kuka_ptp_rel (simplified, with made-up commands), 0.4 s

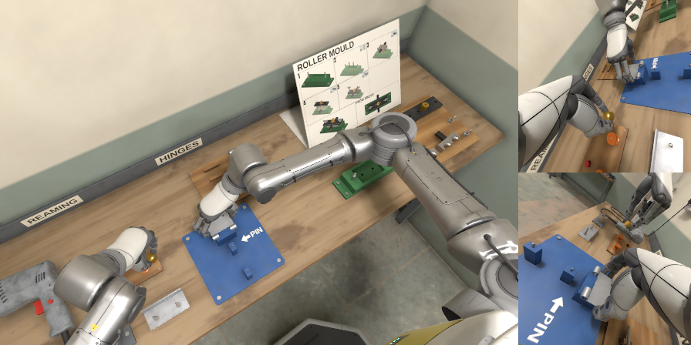R joints 72 35 -73 102 85 -50 -10, 591 66 58, -2 1 -100, 5 100 1, 67, tips 12 10 134, 26 93 135, 7 93 135, -11 47 60. L joints 58 81 -62 126 78 -46 15, 581 260 137, 0 0 -100, -67 74 0, 7, tips 16 -35 135, 16 -68 136, 7 -48 73, -11 -45 64. Torso joints 720. Camera 252 183 935, 41 -30 -86, -57 -82 2

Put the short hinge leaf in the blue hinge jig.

R: GRIP(76.7)
R: SET_thumb({thumb_x 2.1, thumb_y -20.4, thumb_z 0.9})
R: SET_index({index_x 1.0, index_y 11.5, index_z 0.0})
R: SET_middle({middle_x 0.7, middle_y 12.9, middle_z 0.7})
R: SET_ring({ring_x 0.0, ring_y -0.5, ring_z 1.5})
L: GRIP(0.0)
